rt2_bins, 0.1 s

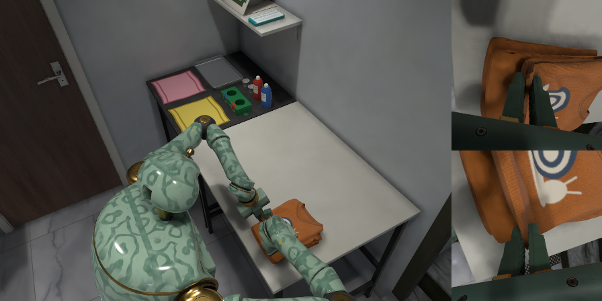R 432 -58 890, 30 17 -94, 95 0 30, 6. L 427 82 892, 30 -10 -95, 95 0 30, 8. Base. Camera 57 -568 1990, 26 66 -70, 89 -44 -8

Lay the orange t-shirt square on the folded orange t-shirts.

0 125 128 125 128 128 128 245 126 128 124 128 128 128 238 128 128 128
